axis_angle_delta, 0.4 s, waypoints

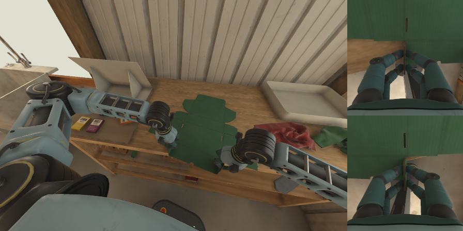R 367 -94 909, 14 10 -98, -1 -99 -11, 0, tips 18 -7 131, 19 8 131, -19 8 131, -19 -7 131. L 368 145 909, 14 -10 -98, 0 -99 11, 0, tips 19 7 131, 19 -8 131, -19 -8 132, -19 7 131. Base. Head 22 48. Camera 126 30 1398, 62 25 -74, 38 -93 0

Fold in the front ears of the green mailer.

right position: -0.1 -0.1 0.0; rotation: 0.03 -0.01 1.00 0.4; gripper: 2.4; thumb: 0.0 -1.3 -0.1; index: 0.0 1.3 0.0; middle: 0.0 1.2 0.0; ring: 0.0 -1.3 0.0
left position: -0.1 -0.1 0.0; rotation: -0.29 0.24 0.93 0.4; gripper: 2.4; thumb: 0.0 1.4 0.0; index: 0.0 -1.2 0.0; middle: 0.0 -1.3 -0.1; ring: 0.0 1.3 0.0
base: 0.0 0.0 0.0
head: -0.1 0.0
